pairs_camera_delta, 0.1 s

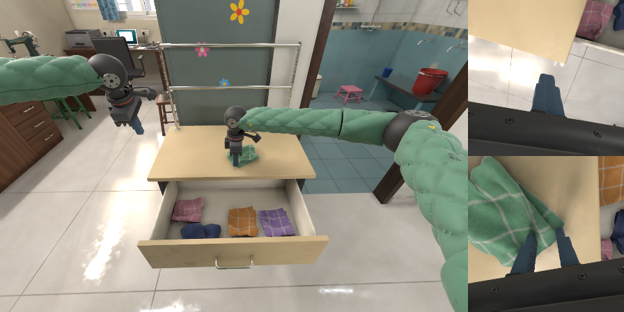R 7 22 830, 0 77 64, 0 64 -77, 29. L -324 -88 652, -1 59 80, 3 80 -59, 0. Base. Head 0 39. Camera 1361, 0 -77 -64

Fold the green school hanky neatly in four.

R: position x=+0 y=+2 z=+2 | L: position x=+0 y=+0 z=+0 | base forward=+0 left=+0 turn_left=+0.0
